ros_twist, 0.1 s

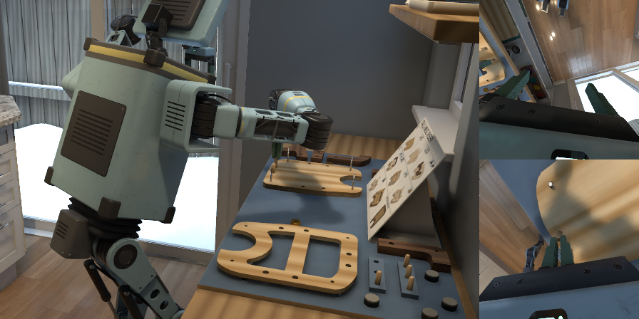R 504 -158 78, 0 1 -100, 25 -97 -1, 7. L 403 155 311, 0 0 -100, 0 100 0, 110. Base. Camera -834 -1191 638, 70 63 -33, 68 -73 5

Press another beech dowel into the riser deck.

right_twist: {linear: {x: -0.002, y: 0.014, z: 0.078}, angular: {x: 0.00, y: 0.00, z: 0.00}}
right_gripper: {position: 0.027}
left_twist: {linear: {x: 0.000, y: 0.000, z: 0.000}, angular: {x: 0.00, y: 0.00, z: 0.00}}
left_gripper: {position: 0.110}
cmd_vel: {linear: {x: 0.001, y: -0.004}, angular: {z: 0.00}}
